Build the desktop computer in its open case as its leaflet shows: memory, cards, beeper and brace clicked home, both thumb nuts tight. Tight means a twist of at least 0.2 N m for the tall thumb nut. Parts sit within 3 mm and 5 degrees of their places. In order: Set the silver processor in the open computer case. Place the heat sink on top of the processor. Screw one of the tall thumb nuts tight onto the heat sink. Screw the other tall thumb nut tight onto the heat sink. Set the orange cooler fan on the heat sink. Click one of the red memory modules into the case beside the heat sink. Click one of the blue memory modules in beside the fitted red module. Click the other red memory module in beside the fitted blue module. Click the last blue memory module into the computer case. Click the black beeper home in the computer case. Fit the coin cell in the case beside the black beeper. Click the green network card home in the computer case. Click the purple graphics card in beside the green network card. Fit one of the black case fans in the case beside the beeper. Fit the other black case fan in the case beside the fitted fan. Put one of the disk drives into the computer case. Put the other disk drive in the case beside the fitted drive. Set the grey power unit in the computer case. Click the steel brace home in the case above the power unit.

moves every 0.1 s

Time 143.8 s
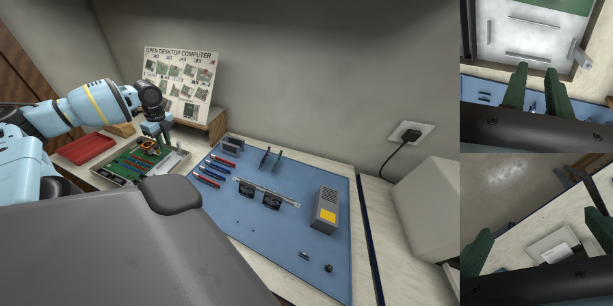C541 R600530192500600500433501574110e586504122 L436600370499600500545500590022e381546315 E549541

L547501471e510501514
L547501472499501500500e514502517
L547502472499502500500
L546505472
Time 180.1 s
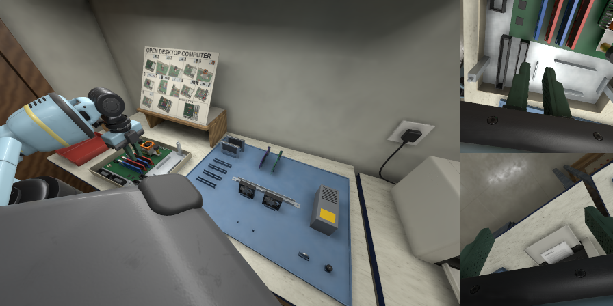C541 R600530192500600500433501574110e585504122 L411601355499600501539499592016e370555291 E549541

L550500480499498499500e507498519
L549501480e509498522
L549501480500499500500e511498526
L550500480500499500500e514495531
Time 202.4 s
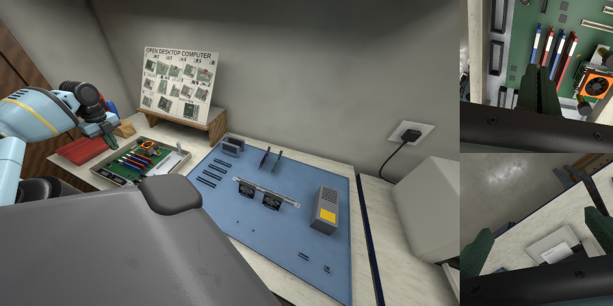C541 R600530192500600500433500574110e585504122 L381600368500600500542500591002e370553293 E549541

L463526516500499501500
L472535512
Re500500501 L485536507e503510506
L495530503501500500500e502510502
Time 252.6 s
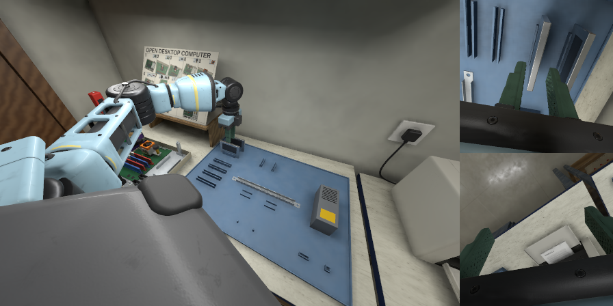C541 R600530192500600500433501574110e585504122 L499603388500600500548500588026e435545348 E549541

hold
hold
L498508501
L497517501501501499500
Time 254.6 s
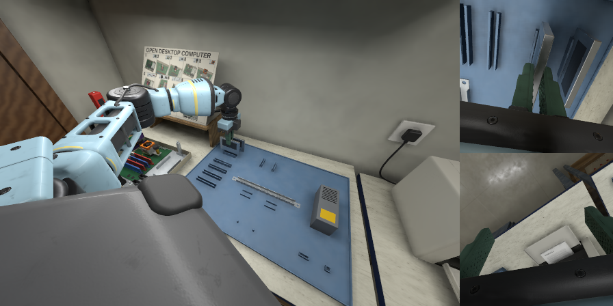C541 R600530192500600500433500574110e585504122 L499607389500600500549499587009e433547348 E549541

L500485500
hold
L500499500
Le500496500
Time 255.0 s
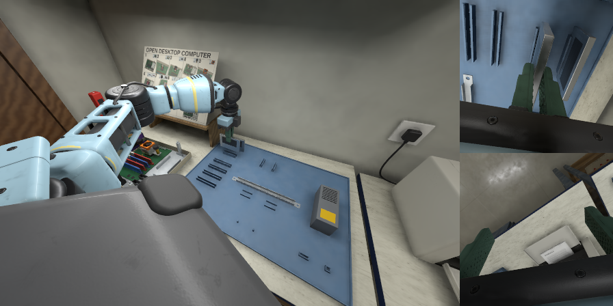C541 R600530192500600500433501574110e585504122 L499604389500600500549500587009e433546348 E549541

hold
L500500500
L500498500
L499485500
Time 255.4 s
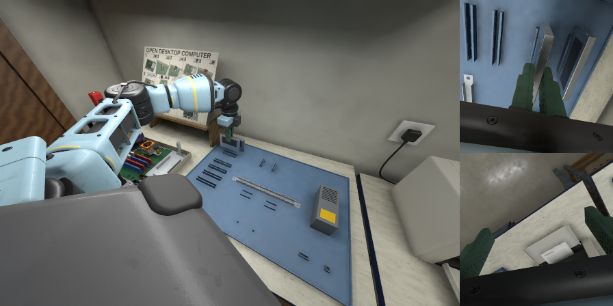C541 R600530192500600500433501574110e585504122 L499603388500600500549500587009e433545348 E549541

L495471497
L486465489
L476468482500499500500
L467479476
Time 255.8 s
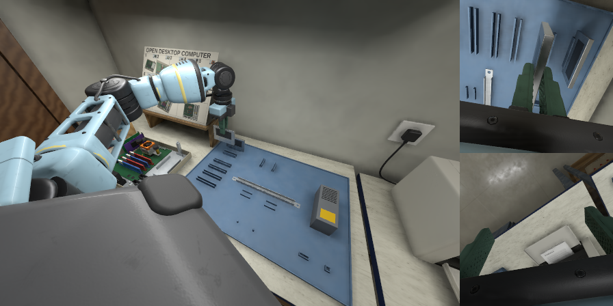C541 R600530192500600500433500574110e585504122 L491589383501600501549499587009e426542346 E549541

L461493473499499500500
L458499473499498500500
L456500473
L455500475
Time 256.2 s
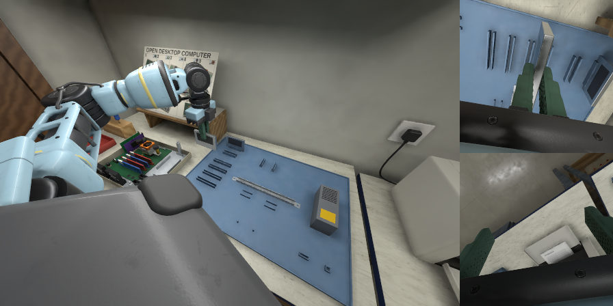C541 R600530192500600500433500574110e586504122 L473588371501600501547499588009e406543338 E549541

L455500477499499501500
L454500477500498501500
Re500500500 L454500477500498500500e462510466
L454500478
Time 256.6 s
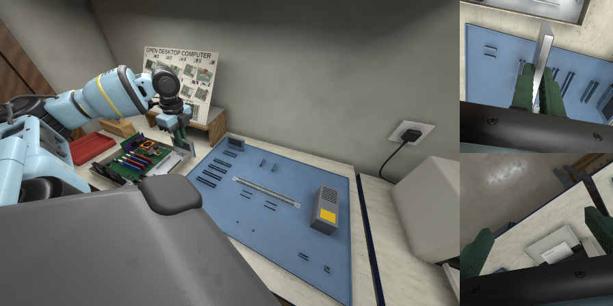C541 R600530192500600500433500574110e586504122 L453589361501600501545499589009e389546324 E549541

L455500478499499500500
L454500479499498501500
L454501480
L455504480500499500500e474494452
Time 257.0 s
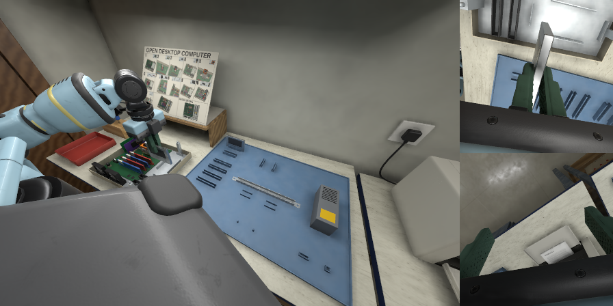C541 R600530192500600500433500574110e586504122 L435589352501600500543500590009e375550306 E549541

L456508481500499500500e478489452
L466521486e485495462
L478535491499499500500e491501474
L489536496e495503486
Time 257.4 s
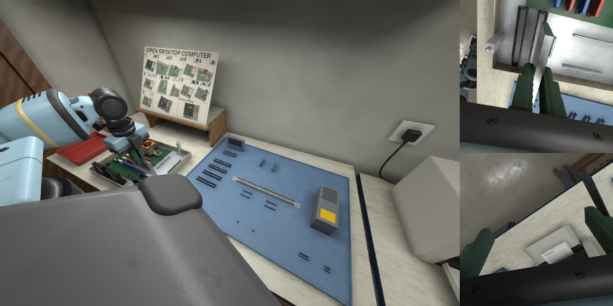C541 R600530192500600500433500574110e586504122 L420598346501600500542500591009e368547289 E549541

L496528499e499503496
L500515500
hold
L500500500
hold
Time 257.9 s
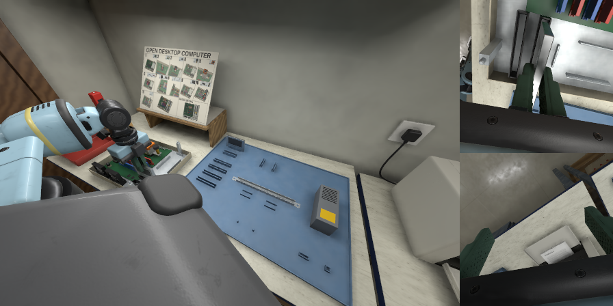C541 R600530192500600500433500574110e586504122 L419606345501600500542500591009e368548288 E549541

hold
L500505501501500500500
L501510501
L501510500
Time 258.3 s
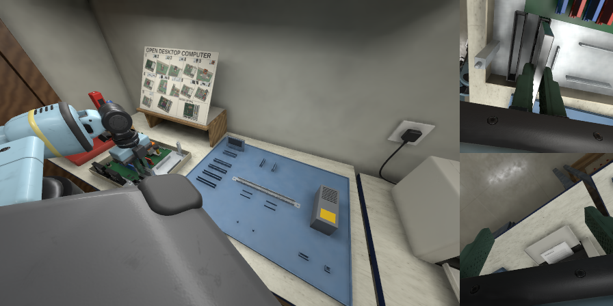C541 R600530192500600500433500574110e586504122 L419609346501600500542499591009e368548288 E549541

L500509501
L500510500
L500511500
L500508500
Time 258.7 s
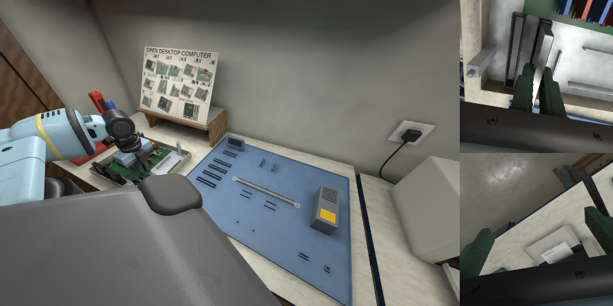C541 R600530192500600500433501574110e586504122 L419614346501600500542499591009e368548289 E549541

L500504500
hold
hold
L500501500500500500515
L500501500500500500506
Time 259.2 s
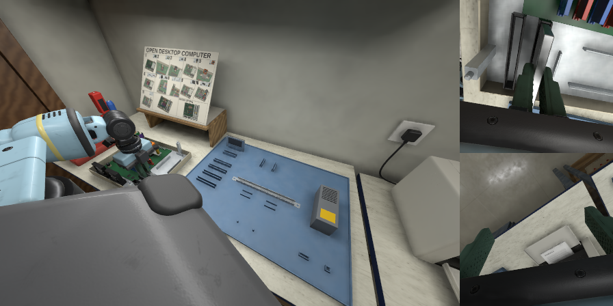C541 R600530192500600500433500574110e586504122 L419614346501600501542499591009e368548289 E549541

hold
hold
hold
hold
L500491500e500502499
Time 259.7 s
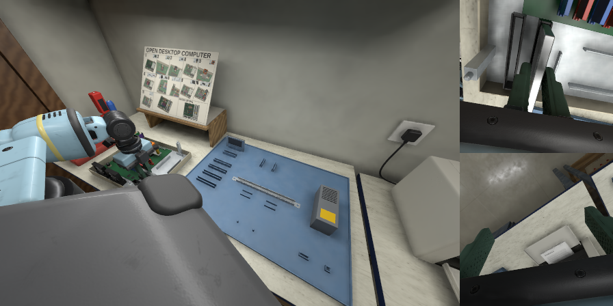C541 R600530192500600500433500574110e586504122 L419614346501600501542499591015e368548289 E549541

L500475500e500502498
L508468504e503499508
L523472509e508497524
L537482515500501501500e514497539
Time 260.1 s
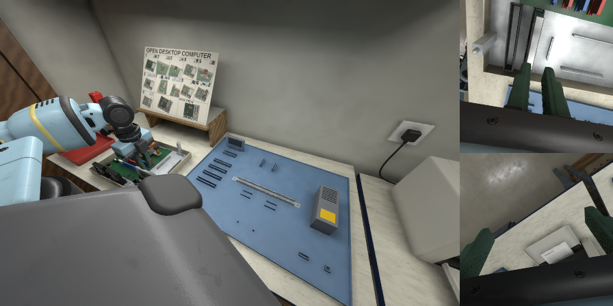C541 R600530192501600500433500574110e586504122 L424603348501600501542499591015e370548293 E549541

L545493518e519498546
L549498519500501500511e526498549
L549500518e528498546
L549500517500501500500
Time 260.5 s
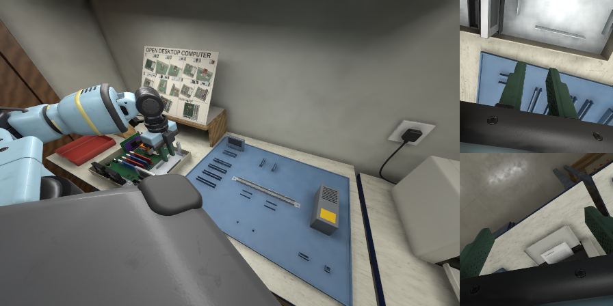C541 R600530192500600500433501574110e586504122 L444600356500600501543500590026e380547314 E549541

L549500517
L549501517500501500500
L550500517
L550500517500501499500
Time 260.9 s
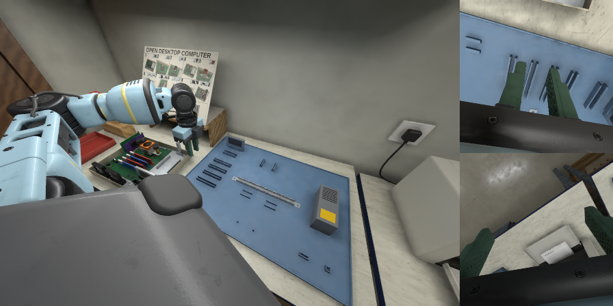C541 R600530192501600500433501574110e585504122 L466600364499600500544500590026e397545332 E549541

L549500516500502499500
L548500518e546497526
L547500524e546495522
L542500531501501500500
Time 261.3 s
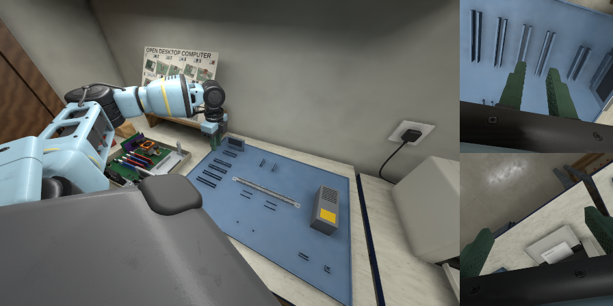C541 R600530192501600500433501574110e586504122 L488601373500600500546500589026e417544343 E549541

L535500536
L530500541500501500500
L526501545
L520504542501501499500
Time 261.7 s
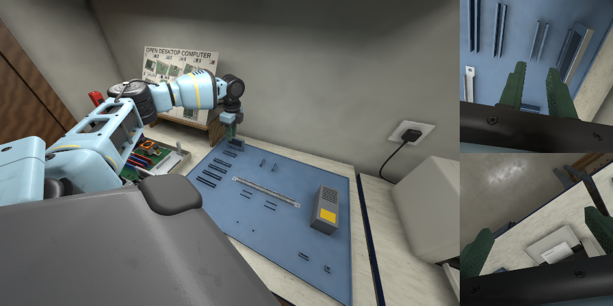C541 R600530192501600500433501574110e585504122 L502600390499600499547501588026e438545349 E549541

L515508534
L508508522501501500500
L502504510
L499501503
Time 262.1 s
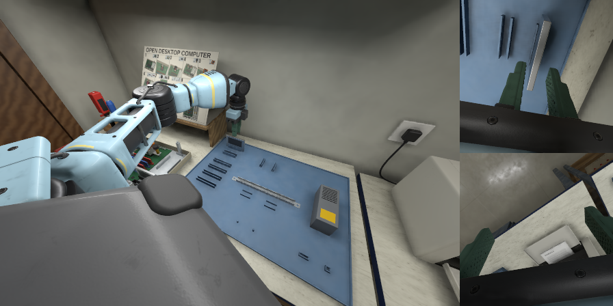C541 R600530192500600500433501574110e585504122 L506603400500600500548501588026e449546349 E549541

hold
hold
hold
L499509501
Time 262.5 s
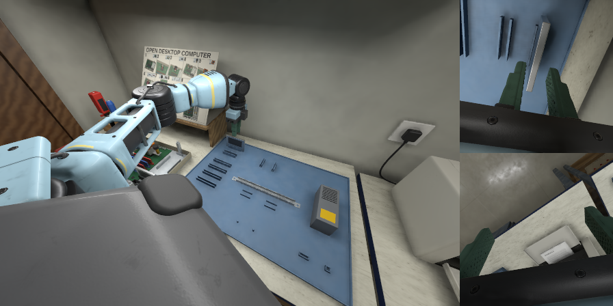C541 R600530192500600500433501574110e585504122 L506603401500600500548500588026e449546349 E549541

L498517501
L498520501e500505500
L499518500e499504499
L500514500e500505499
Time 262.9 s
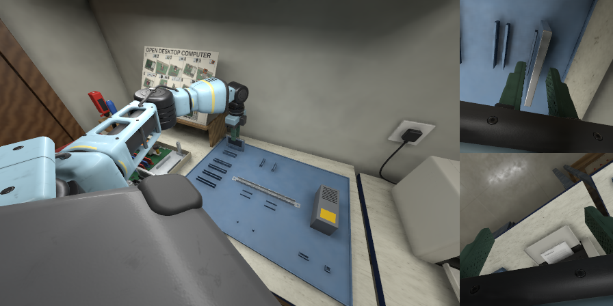C541 R600530192500600500433500574110e585504122 L505611401500600500548500588026e449549349 E549541

L500512500e502504500
L500508500
hold
hold
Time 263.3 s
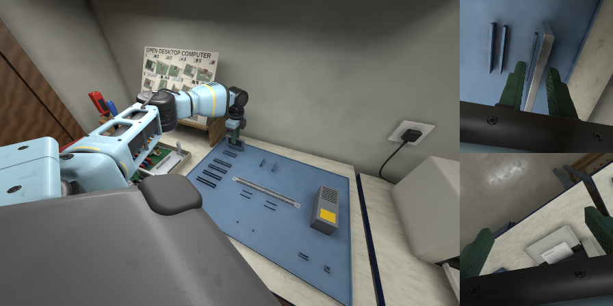C541 R600530192500600500433500574110e586504122 L506615401500600500548500588026e449550349 E549541

L500499500500500499474
hold
hold
hold
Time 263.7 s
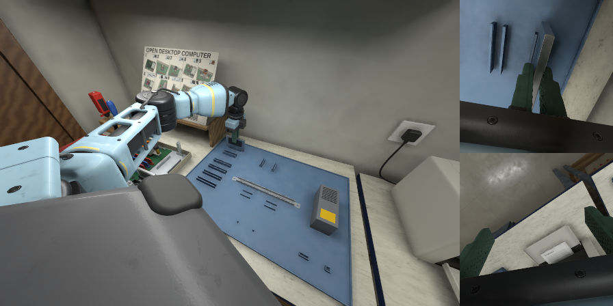C541 R600530192500600500433500574110e586504122 L506614401500600500548499588009e449550349 E549541

L500499500
L500492500
L500484500
L500477500
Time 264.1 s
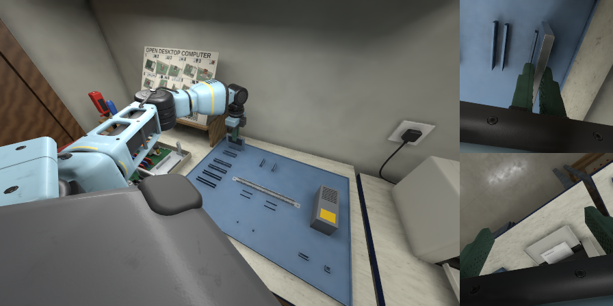C541 R600530192500600500433501574110e586504122 L506611401500600500548500588009e449549349 E549541

L500476500
L500484500
hold
hold
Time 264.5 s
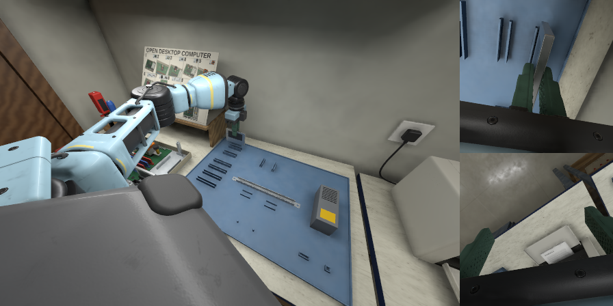C541 R600530192500600500433500574110e586504122 L506604401500600500548499588009e448546349 E549541

L498484498
L495468494
L487463484
L478469473500499501500
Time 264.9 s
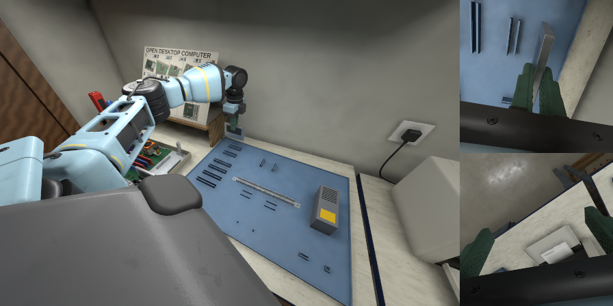C541 R600530192500600500433500574110e585504122 L503594397500600501548499588009e442543349 E549541

L470481465e453493493
L466493461499499500500e450498490
L462499462e450502487
L460500464499499500500
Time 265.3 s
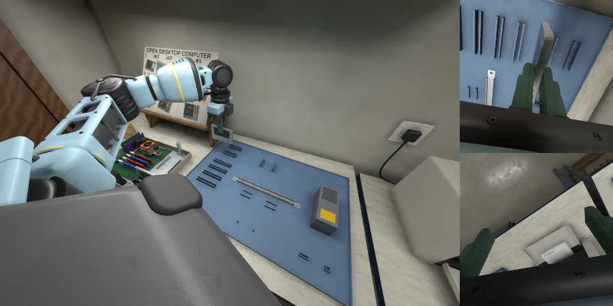C541 R600531192500600500433500574110e586504122 L489589382500600501547499588009e421541345 E549541

L458500467
L455501470499499500500
L453501472
L453500472499499501500
